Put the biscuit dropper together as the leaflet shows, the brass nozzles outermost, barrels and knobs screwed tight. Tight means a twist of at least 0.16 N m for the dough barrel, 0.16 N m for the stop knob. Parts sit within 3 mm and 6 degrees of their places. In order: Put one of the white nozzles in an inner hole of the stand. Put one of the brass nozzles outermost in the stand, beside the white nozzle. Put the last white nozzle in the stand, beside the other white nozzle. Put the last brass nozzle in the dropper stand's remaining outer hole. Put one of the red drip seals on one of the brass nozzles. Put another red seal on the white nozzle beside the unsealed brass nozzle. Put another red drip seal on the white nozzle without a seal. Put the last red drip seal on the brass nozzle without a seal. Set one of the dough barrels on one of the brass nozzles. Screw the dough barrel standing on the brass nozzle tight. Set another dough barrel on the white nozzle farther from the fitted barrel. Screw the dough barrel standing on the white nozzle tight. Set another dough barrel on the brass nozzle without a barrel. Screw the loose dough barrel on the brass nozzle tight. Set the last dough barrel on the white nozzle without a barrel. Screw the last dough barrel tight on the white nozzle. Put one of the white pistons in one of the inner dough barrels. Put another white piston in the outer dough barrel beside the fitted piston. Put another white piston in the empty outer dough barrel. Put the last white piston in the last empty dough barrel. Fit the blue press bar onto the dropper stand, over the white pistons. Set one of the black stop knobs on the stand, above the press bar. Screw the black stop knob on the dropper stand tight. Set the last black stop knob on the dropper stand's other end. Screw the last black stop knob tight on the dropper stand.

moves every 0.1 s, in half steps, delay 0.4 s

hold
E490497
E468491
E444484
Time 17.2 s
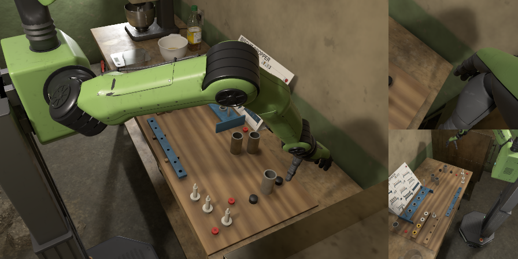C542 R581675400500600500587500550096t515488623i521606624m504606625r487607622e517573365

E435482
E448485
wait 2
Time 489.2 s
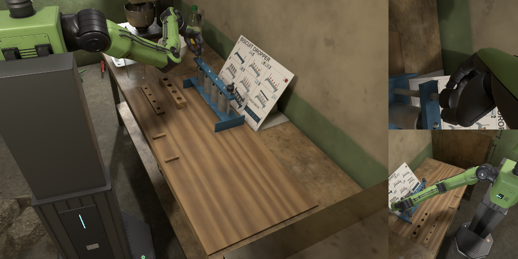C542 R508688602544581461553512584028t515526624i524571626m506568626r490540566e476656528

R510496499532604525500t502518495i498489497m499492497r500500497
R510496497536608519500t503518495r500500497
R507496493537610509500t504519494i499488497m500491497r500500497
R505496491536612503500i499489497m500492498r500501497
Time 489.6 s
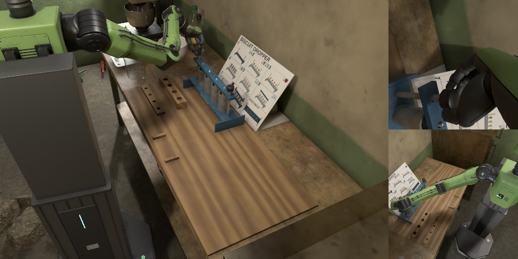C542 R509688602522588459576511565026t514527624i524569626m506567625r490540563e473653533

R503496492534614497500
R499498492530612493500t503514496i499492498m500495498
R499498492525612490500t501505499i500498499m500498499r500499501
R497498494523606488500t500499500i500501500m500501500
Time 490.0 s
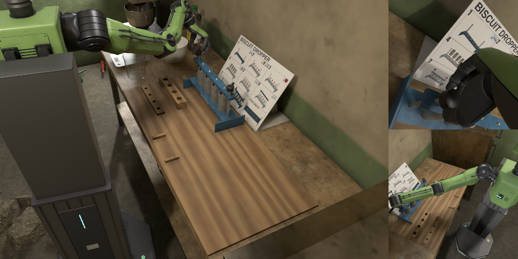C542 R509688602487598482599512492024t514527624i524567625m506566624r490541559e471646541

R498498496513568491500t500498500i500503500m500502500
R500500498504518498500t501497500i500504500m500503500
R502500502492456505500t501496500i500504500m500504500
R504500504483410510500t501496500i499504500m500505501r500500503
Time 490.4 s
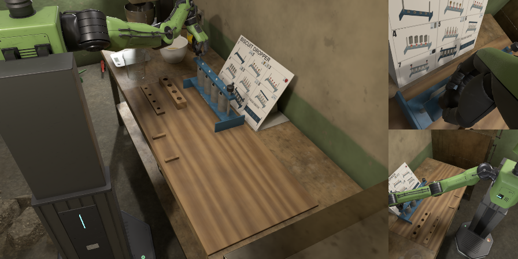C542 R509688602489599509570514430026t513526624i525568625m506566624r490541558e469641545

R502500504475390510500i499502500r500500505
R501500506473388508500t501498500r500500505
R497500508468388505500r500500504
R495500509466388499500
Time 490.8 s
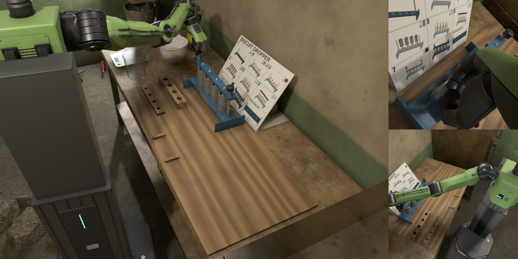C542 R509688602488599505579513440035t514522624i524573625m506571624r490540559e469641545

R493502509465388493500m501501500
R491502507463390487500t500504500i500496500m501497500r500500501
R488502503464394477500i500495500m500496500
R488504501469402473500t500504500i500495500m500496500
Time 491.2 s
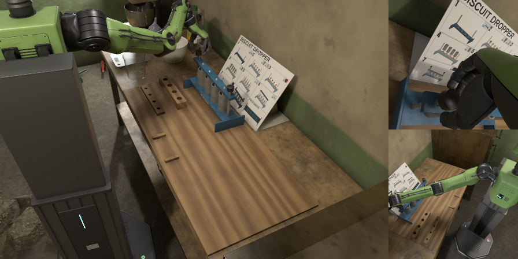C542 R509687602491597476599511506038t515520624i524574625m506573625r490540565e471646541

R490504501480438480500t500503500i500495500m500496500
R496500500496486496500t500503500i500501500m500496500
R504498502511542515500t500503500i500500499m500496500
R508498501526584526500t500499500i500498499m499500500
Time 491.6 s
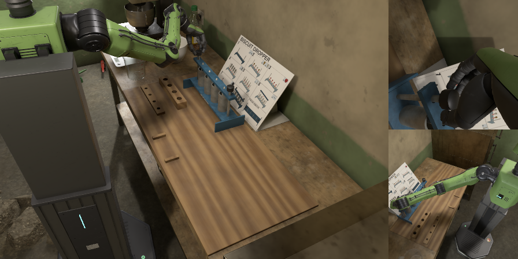C542 R508688602532585459567511574032t515523624i524570625m506570625r490540566e474653533

R508498499534604525500t501506499i499493499m500497499r500500499
R508496495536610519500t502514497i499491499m500494498r500500497
R507496491537610511500t503520494i499490498m500491496
R505496489534612503500r500500497
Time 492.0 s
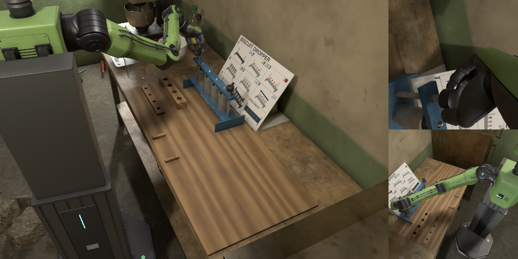C542 R509688602529586458569511571028t514525624i524570625m506567625r490540566e475655530

R503496490532612497500t502519495i499490498m500490497r500500497
R501498490529612491500t501514496i499492498m500493498r500500498
R497498490527612490500t500505499i499497500m500498500r500500501
R495498492521606490500t500499500i500501500m500501500r500500502
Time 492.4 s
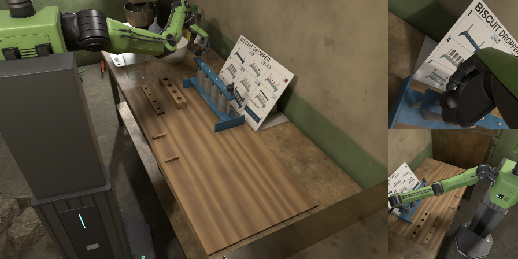C542 R509688602487598482599512492025t516527624i524568625m506566624r490540563e471646541

R496498496513568493500t500499500i500503500m500503500
R498498498504518498500t500498500i500504500m500504500
R502500500492456505500t500497500i500505500m500504500
R504500504483410510500
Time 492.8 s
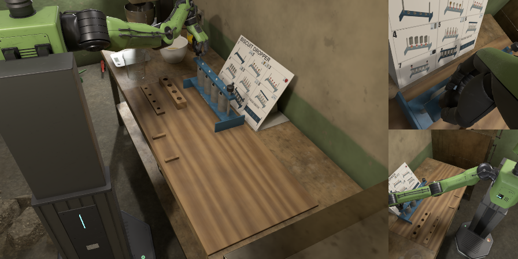C542 R509688602491599512563515424027t515525624i524568626m506567625r490540562e468639547

R503500506477390510500t500497500r500500502
R501500508473388509500i499501500m500501501
R497500508468388505500t500498500m500501501r500500502
R495500509466388499500m500501500
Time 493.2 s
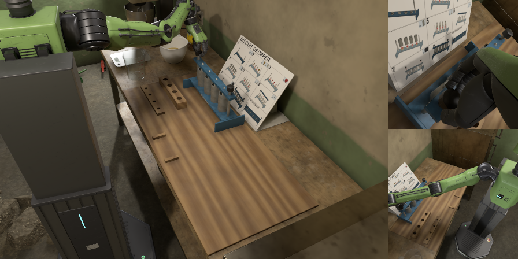C542 R509688602487599505579513440035t515522624i524573626m507572625r490540563e469641545

R493502507465388493500r500500501
R490502505463390485500t500504500i500495500m500495500
R488504503464392477500t500505500i500494500m500495500
R488504501467402473500i500494500m500495500
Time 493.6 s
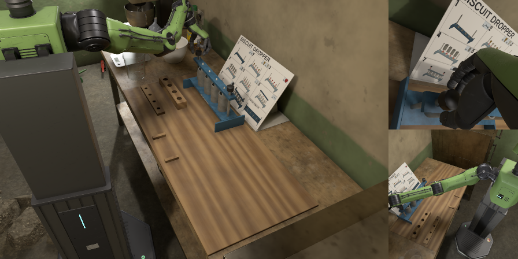C542 R509688602494596472598511515038t515520624i523574626m507573625r490540565e471647539

R490502501480438482500t500504500i500498499m500495500
R494502501496486496500t500504500i500498499
R502500502513542515500t500499500i500496499m500499500
R508498501526584526500t501506498i500493499m500497498r500500499
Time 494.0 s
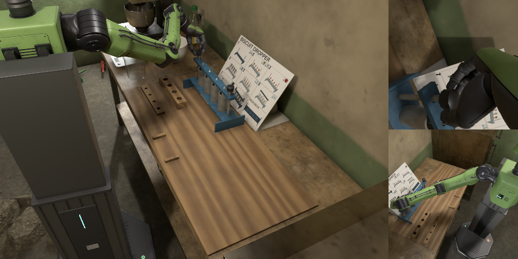C542 R509688602537583459561511579030t515524624i524570626m507569625r490540566e475655530

R508496499535604527500t502514496i499490498m499493497r500500497
R508496495536610519500t502520494i499489497m499491496
R507496491537612511500t503519495r500500497
R503494492536614503500t503519495r500500497
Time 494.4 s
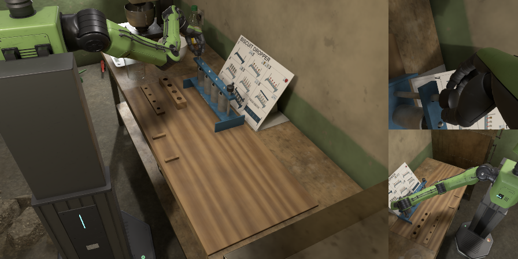C542 R509688602529586459569511572028t515525624i524570625m507567626r490540566e475655530

R501496492534614497500i498490498m500493498
R499496492530612493500t502514496i499493498m500494498
R497496492527612490500t501505499i500498500m500498500r500500501
R497498494521606490500t500499500i500501500m500501500
